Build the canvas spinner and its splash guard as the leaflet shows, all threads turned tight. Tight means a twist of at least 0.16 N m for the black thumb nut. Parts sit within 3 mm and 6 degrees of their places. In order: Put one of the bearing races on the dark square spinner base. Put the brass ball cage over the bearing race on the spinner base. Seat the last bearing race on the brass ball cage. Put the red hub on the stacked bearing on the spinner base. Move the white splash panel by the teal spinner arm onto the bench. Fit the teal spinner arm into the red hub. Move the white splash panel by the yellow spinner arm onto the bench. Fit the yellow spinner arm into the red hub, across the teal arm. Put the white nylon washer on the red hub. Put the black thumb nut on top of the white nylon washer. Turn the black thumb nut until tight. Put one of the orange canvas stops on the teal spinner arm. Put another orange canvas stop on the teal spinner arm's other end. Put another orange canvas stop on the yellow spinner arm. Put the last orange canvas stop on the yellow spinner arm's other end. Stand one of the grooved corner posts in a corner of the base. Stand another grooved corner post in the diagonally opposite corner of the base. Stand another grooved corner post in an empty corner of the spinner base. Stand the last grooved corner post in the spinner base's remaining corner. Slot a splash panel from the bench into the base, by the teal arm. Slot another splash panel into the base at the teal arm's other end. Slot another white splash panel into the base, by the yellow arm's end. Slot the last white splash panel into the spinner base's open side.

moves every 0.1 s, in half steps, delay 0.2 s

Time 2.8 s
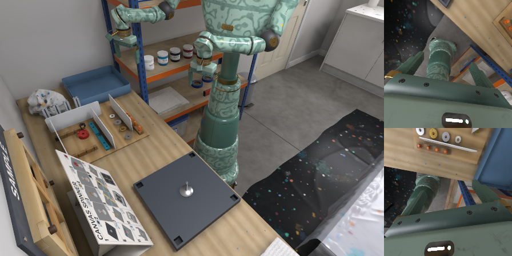C543 R416646523500600499411501546110e462599579 L512654478500600499411500546110e583600496

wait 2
B503501501
B507503501
B511504502
B514505502
R501500497 B516506503
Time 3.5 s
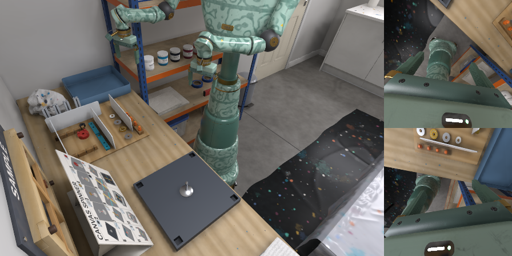C543 R416645522500600499411501546110e462599578 L512654478500600499411500545110e583600495

B519508504
L501498502 B522509504
B524509504
B526510505
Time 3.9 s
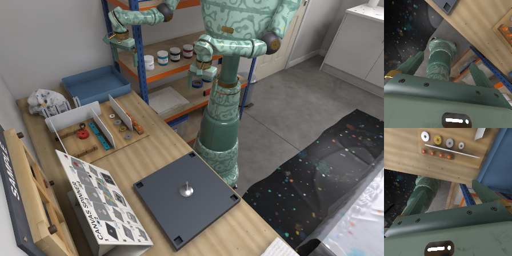C543 R416646513500600499411501545110e461600570 L512654469500600499410500545110e582600488

B528511506
B530512505
B531512505
B531512506
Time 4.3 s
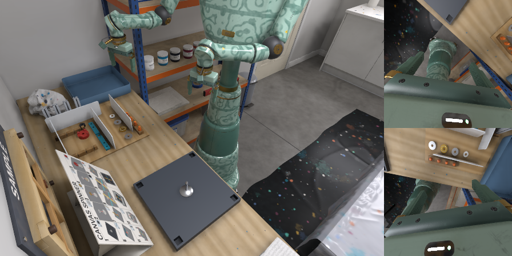C543 R415646499500600499410501543110e459600556 L512654457500600499410500543110e582600476

B531512506
B532512506
B532512506
B531512506
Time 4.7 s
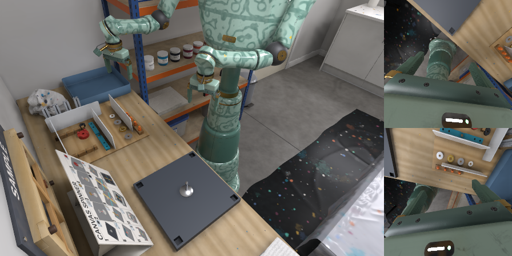C543 R415646480500600499409500542110e458599536 L512654440500600499409500542110e582600459

B529512505
B528511505
B526510505
B524509505
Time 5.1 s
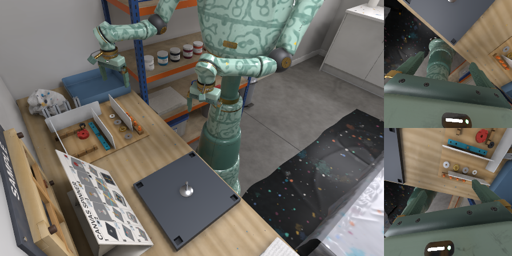C543 R415646465500600500409501540110e457599525 L513654427500600500408500540110e582600449

B522508504
B520507503
B517507503
B513506503
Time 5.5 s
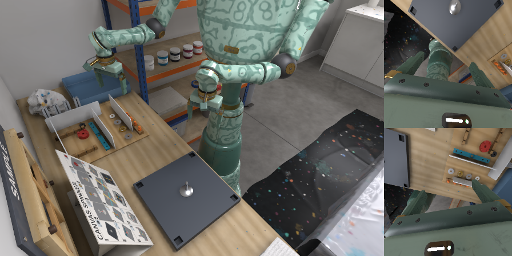C543 R415646452500600499408500539110e456599512 L513654415500600499408500539110e583600438

B510504502
B507502501
hold
hold
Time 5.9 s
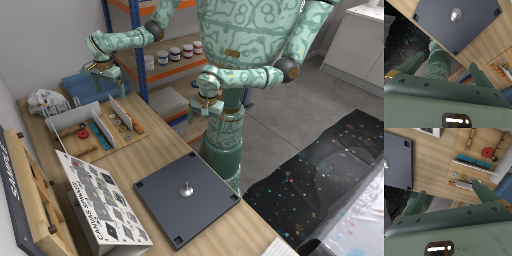C543 R415646444500600500408500538110e456599505 L514654408500600500408500538110e583600432

hold
hold
hold
hold
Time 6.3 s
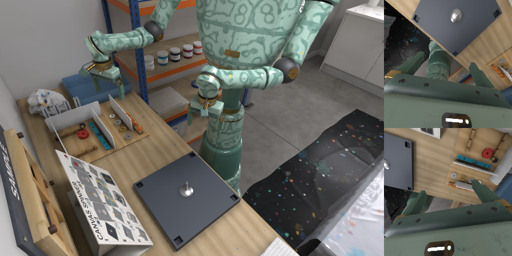C543 R415646444500600499408501538110e456599504 L513654407500600499408500538110e583600431

hold
hold
hold
hold
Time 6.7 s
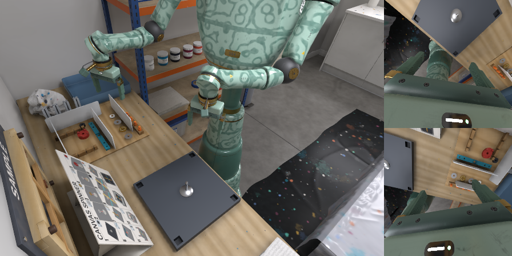C543 R415646444500600499408500538110e456600504 L514654407500600499408500538110e583600431

hold
R501498497
R500494490498498501500
R500486476495496503500e486492497
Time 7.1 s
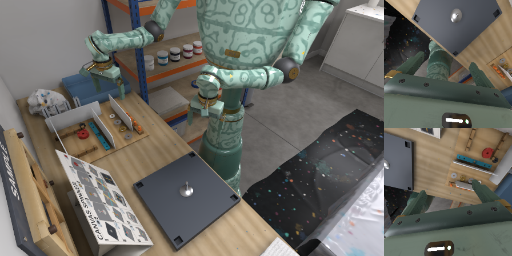C543 R415646444500600499408501538110e456599504 L514654407500600499408500538110e583600431

R502478460492494506500e473484496
R503472447491490508500e467480494
R506466435488488511500e462474490
R511464432487486509500e456468492
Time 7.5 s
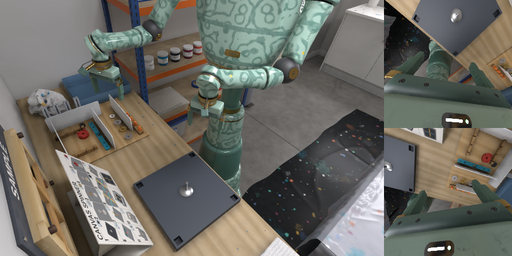C543 R415643439498600496407499536110e453598503 L514654407500600499408500538110e583600431

R518464434487484509500e448460492
R524468443488484508500e445454494
R527476455489484505500e443446498
R527486469492486503500e443442502
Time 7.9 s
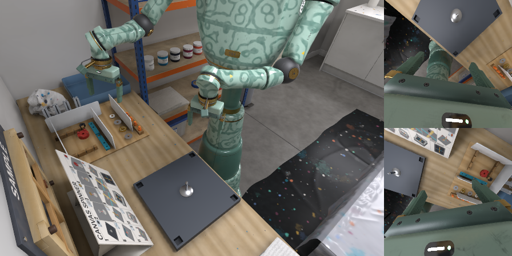C543 R417636425491599488404495526110e443591501 L514654407500600499408500538110e583600431

R525498490496490501500e444436507
R519510514500494500500e447432515
R512518535503498498500e450428520
R504526555507502495500e456430525
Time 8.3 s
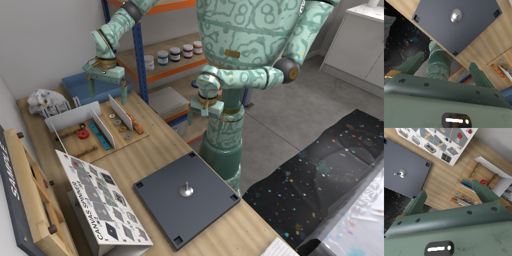C543 R422633418489598482402492518110e432579501 L514654407500600499408500538110e583600431

R495530571509508492500e463432530
R488530586510514490500e469432533
R485528595512518492500e476436539
R483526599512520492500e481440540
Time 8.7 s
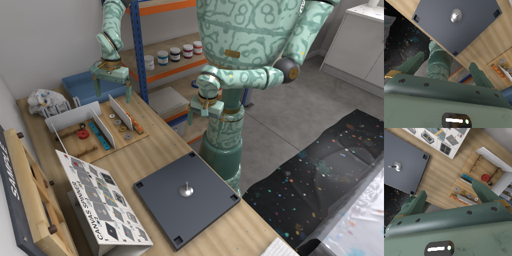C543 R423639431492599487402494521110e421561508 L514654407500600499408500538110e583600431

R483522596510522490500e487450538
R486518589509522492500e492458534
R489514580507520493500e495464532
R491510569507518495500e498470528
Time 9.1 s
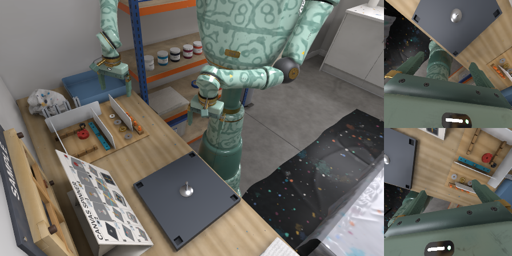C543 R420644449496600495406498533110e418552514 L514654407500600499408500538110e583600431

R495506552505514497500e499480520
R498504533503510498500e499486513
R500502517
R499500506502502499500
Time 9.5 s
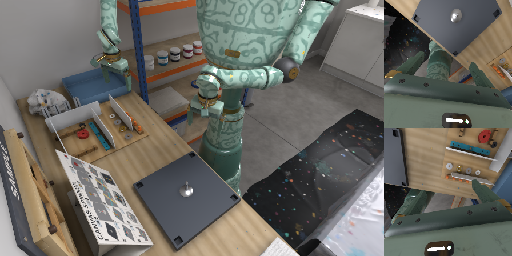C543 R418647464499600499411500546110e418545520 L514654407500600499408500538110e583600431

hold
hold
hold
R503498501 L511496495498504501500
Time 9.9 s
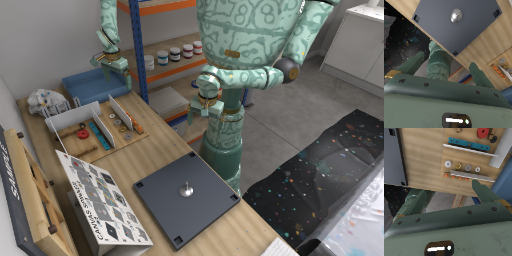C543 R417647466500600500412500548110e418545521 L514654407500600499408500538110e583600431

R503498501498500501500 L522490490497508502500
R503498501 L538486484494514502500
L549482479492518503500
L561476473492522506500
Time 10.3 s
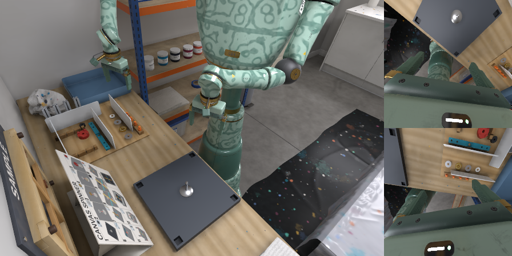C543 R417647466500600500412500548110e418544521 L516652406499600498409500542110e588602430

L572470467490526507500
L579468463490530507500
L585468461488532508500
L587466460490532510500
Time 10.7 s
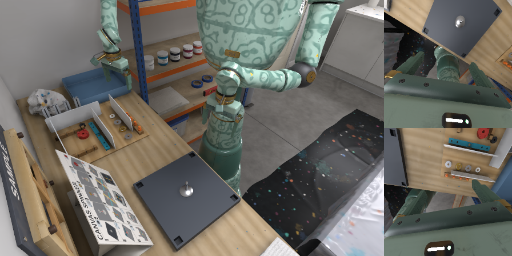C543 R418647466500600500412500548110e418544521 L528648401494599492416500555110e600602428

L587464460490532510500
L585466461490532510500
L585466461491532511500
L583466462493532512500
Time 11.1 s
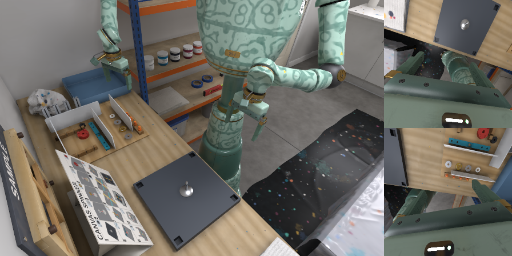C543 R418647466500600500412500548110e418544521 L546640392485598486432500573110e622598424

L583464462493534512500
L584464464493534515500
L584464464493532515500
L584464464495532513500
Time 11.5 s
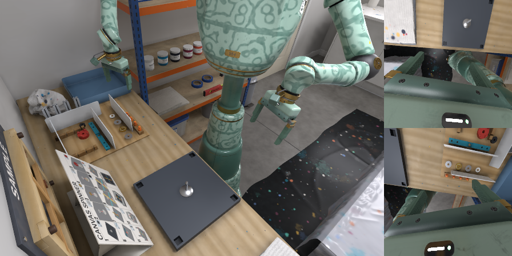C543 R418647466500600500412500548110e418544521 L564633384473595485452500588110e645587422

L584464464495532513500
L584464464496532515500e555426513
L583464465497534514500
L581466466497532514500
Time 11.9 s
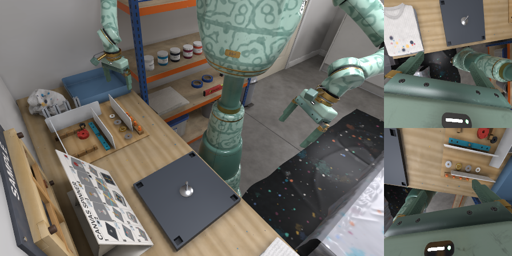C543 R418647466500600500412500548110e418544521 L583625376460591489474500597110e663570424

L575466468499530516500
L567470474499526513500
L556476479500522510500
L540482484500518507500
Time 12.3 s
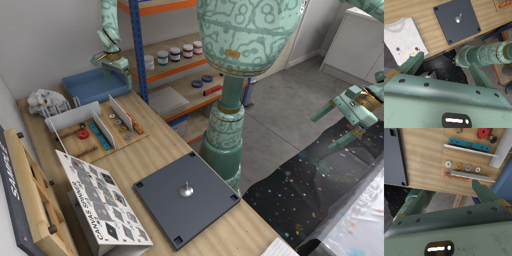C543 R418647466500600500412500548110e418544521 L600617368449586499497500600110e671557426

L529488490501512504500
L515494494501506502500
L504498499
hold
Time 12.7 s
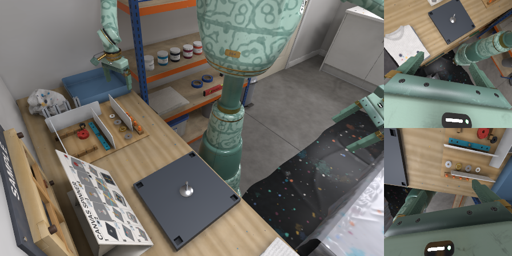C543 R418647466500600500412500548110e418544521 L610613365444583506511500599110e672554426

hold
hold
R501504502 L501504502
R501514502e502518503 L501514502e500516500
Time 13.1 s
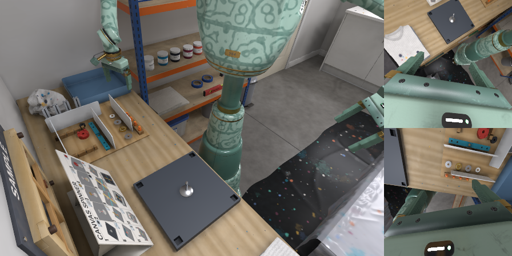C543 R418647466500600500412500548110e418544521 L610613365444583507512500599110e672554425

R500526500e502532506 L500526500e500528500
R500534500e501542504 L500534500e502534499
R500540500e502546503 L500542500e501538497
R501550502e502552499 L500552500e499544498
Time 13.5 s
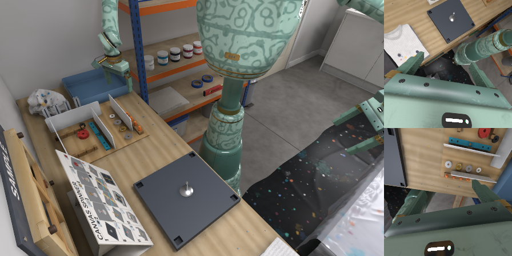C543 R418651466500600500412500548110e418548521 L610617365444583507512500599110e671558426

R500552500e502552499 L500552500e497546499
R500544500e500546500 L500542500e500540500
R500542500e500544500 L500540500e502538499
R500542500e501546502 L500542500e502540499
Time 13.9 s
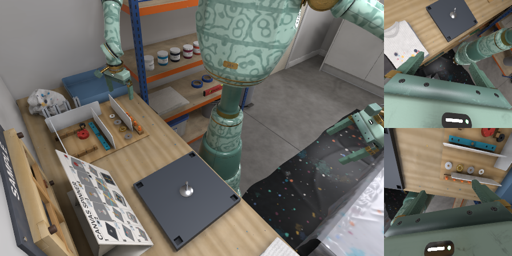C543 R418662466500600500412500548110e418559521 L610628365444583507512500599110e671567425

R501544502e501546502 L500544500e500542500
R500540500e501542502 L500540500e500538500
R500536500e500540500 L501538502e500536500
R500536500e500538500 L501536502e502536499
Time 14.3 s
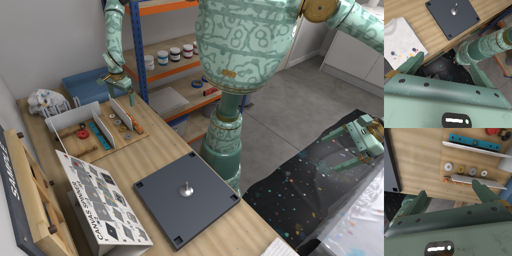C543 R418671466500600500412500548110e418568522 L610637364444583507512500599110e671575425

R501540502e500542500 L500540500e502538499
R500542500e501544502 L498542501e501540497
R500542500e501544502 L500542500e500540500
R500538500e500540500 L500538500e500538500
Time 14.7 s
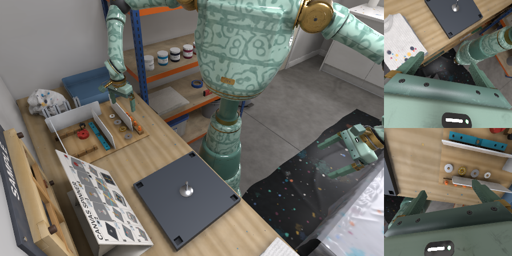C543 R418681466500600500412500548110e418579522 L610647365444583507512500599110e672586425

R500538500e500540500 L500538500e502536499
R500540500e500542500 L500540500e502538499
R501542502e501544502 L500542500e502538499
R498540501e501542502 L500540500e502536499
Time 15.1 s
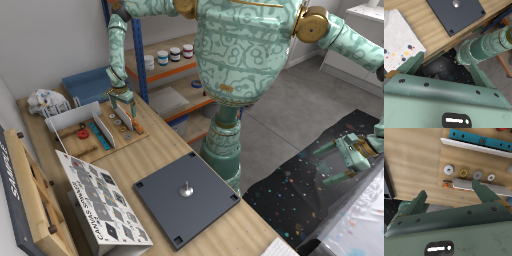C543 R418688466500600500412500548110e418586522 L610655364444583507512500599110e672592425

R498538501e500540500 L501538502e502534499
R500538500e500540500 L501538502e502534499
R500534500e499538503 L500534500e502532499
R500526500e498532504 L500526500e503524498
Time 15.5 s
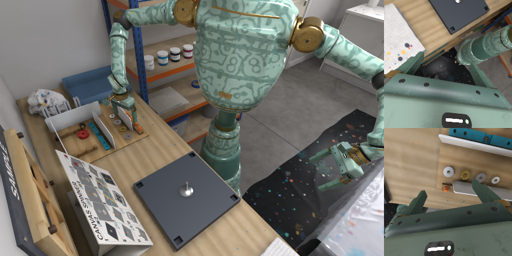C543 R418698466500600500412500548110e418597522 L610664365444583507512500599110e672601424

R500514500e499522503 L500514500
hold
hold
hold
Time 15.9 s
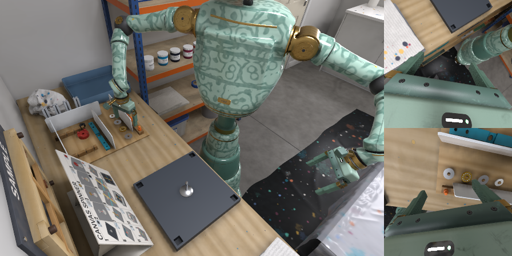C543 R418702466500600500412500548110e418602523 L610668364444583506511500599110e672605424

hold
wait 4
Re498502501 Le502498499
Re498502504 Le503498498
hold
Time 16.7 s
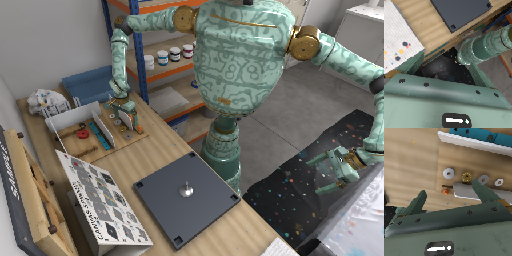C543 R418702466500600500412500548110e418602523 L610668364444583507512500599110e672605424

Re498502504 L501498502e503498498
R500498500 L501498502e504498499
Re499506506 Le503496498
Re499506506 Le504490495
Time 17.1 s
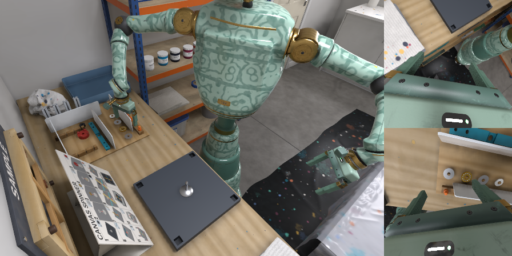C543 R418702466500600500412500548110e418603524 L610668365444583507512500599110e673604424

Re499506506 Le504490495
Re499506506 Le503486493
Re499506506 L497498499e502500499
Re499508506 Le502534506
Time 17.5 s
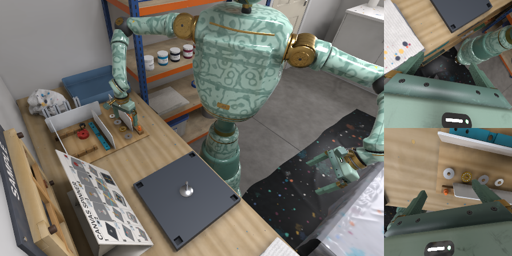C543 R418702466500600500412500548110e418604525 L610668365444583507511500599110e674603423

Re499508506 Le503552512
Re499508506 Le502552511
Re499508506 Le503548508
R498498501e500508507 L500498500e502544506
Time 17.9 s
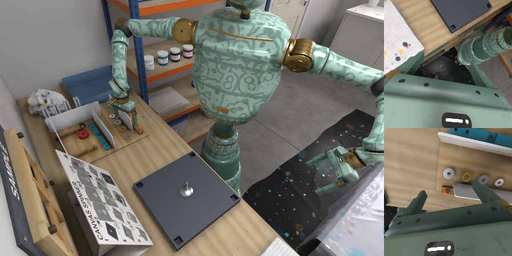C543 R418702466500600500412500548110e418605526 L610668365444583506511500599110e674608424

Re502508506 Le501542504
Re502508506 Le499540503
Re501510504 Le500540500
Re503512505 Le499540498
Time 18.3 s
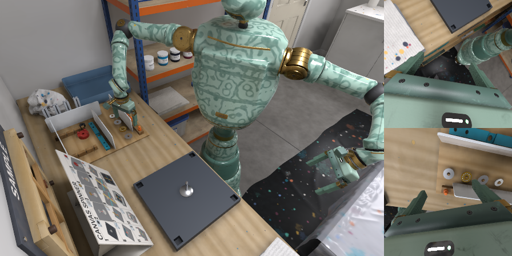C543 R418701466500600500412500548110e418607527 L610668364444583506511500599110e675618425

Re503510505 Le499538498
Re503508505 Le498536497
Re505510504 Le498534497
Re505510504 Le499534496
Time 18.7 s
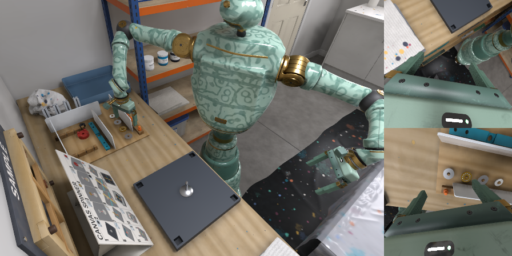C543 R418701466499600500412500548110e418609528 L610668364444583506511500599110e675627425

Re505510504 Le498536494
Re507508503 Le497534492
Re507508503 Le497532492
Re507510503 Le497532492
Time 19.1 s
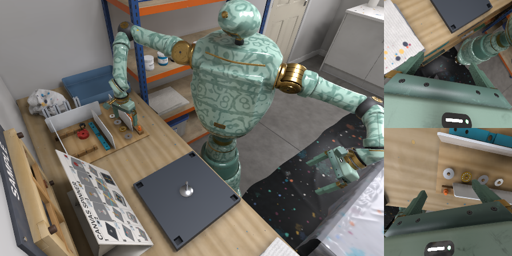C543 R418701466500600500412500548110e419611529 L610668365444583506511500599110e674634424

R500500500e507510503 Le497528492
Re508508502 Le499526491
Re510508500 Le498526489
Re509508503 Le498526489
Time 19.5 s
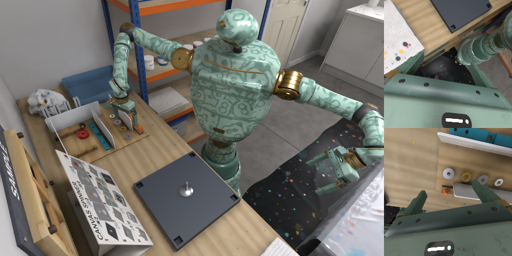C543 R418701466500600499412500548110e421613530 L610668365444583506511500599110e674643423

R500500500e508508502 Le498524489
Re508508502 L500500500e496522491
Re508508502 Le498522489
Re510506500 Le497518492
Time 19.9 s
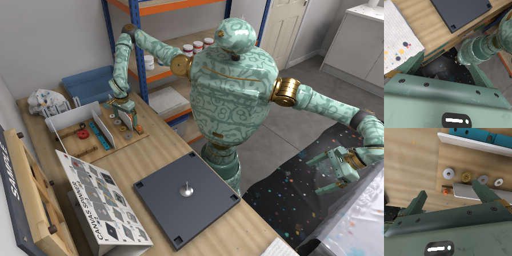C543 R418701466500600499412500548110e423614531 L610668365444583506511500599110e673647421

Re509506499 Le497518492
Re507506500 Le497516492
Re507506500 L498500501e498514494
R499502503e507506500 Le498512494
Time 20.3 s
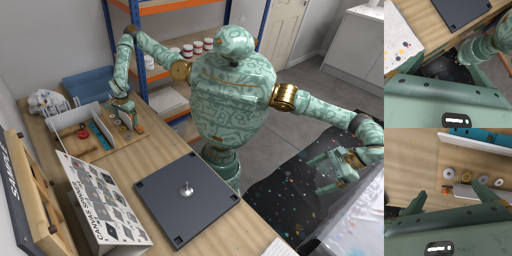C543 R418701466500600499412500548110e425615531 L610668365444583506511500599110e673651419

Re506506498 L500502500e497510492
Re504506499 Le498510494
R500500500
Re502504499 Le501506497
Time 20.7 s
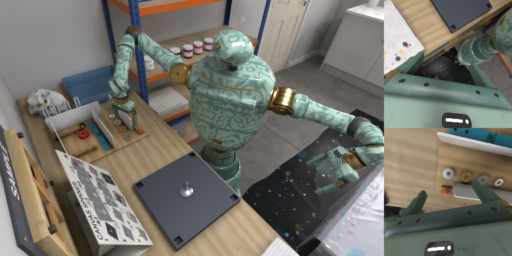C543 R418702466500600499412500548110e427616532 L610668365444583506511500599110e672654418

hold
hold
hold
hold
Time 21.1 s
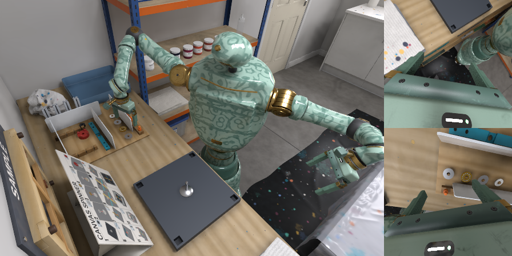C543 R418702466500600499412500548110e427617532 L610668365444583506511500599110e672655418

R500514500500500500460
R497528499502500499460
R496540498502500499460
R496550498500500500486
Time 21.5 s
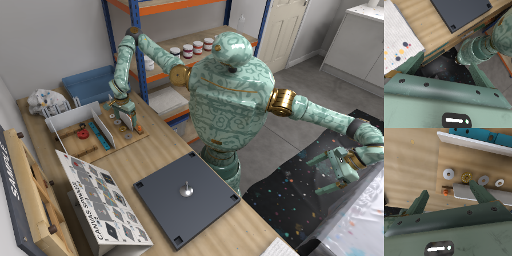C543 R418704466500600499412500548084e427617532 L610668365444583506511500599110e672655418

R497554499
R496554501
R494542499
R497530499
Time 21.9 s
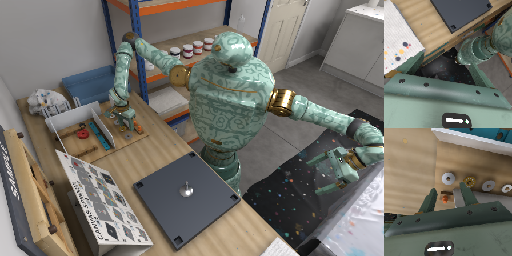C543 R417714466500600500412500548056e423623529 L610668365444583506511500599110e672655418

R500516500
hold
hold
hold
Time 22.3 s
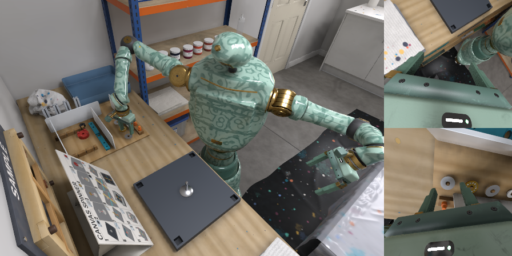C543 R416720466500600500412500548056e420627527 L610668365444583506511500599110e672655418

R500500500
R501504502
R501514502
R502524503
R502530503
R502532503500502500500
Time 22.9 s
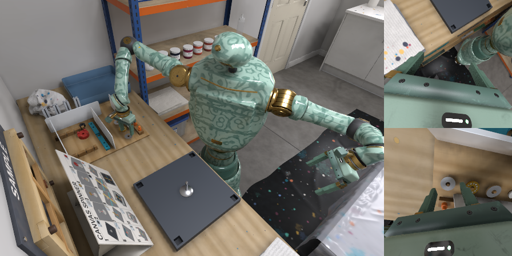C543 R416722466500600500412500548056e420627526 L610668365444583506511500599110e672655418

R501530502
R500524500
R500518500
R500510500
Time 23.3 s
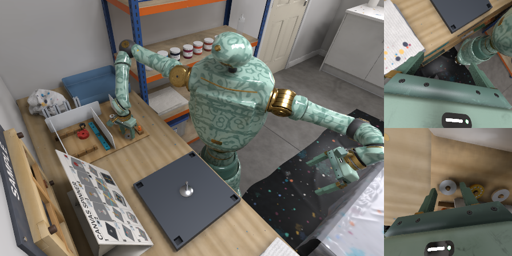C543 R417729466500600500413500549056e418631525 L610668365444583506511500599110e672655418

hold
R501500502
hold
hold
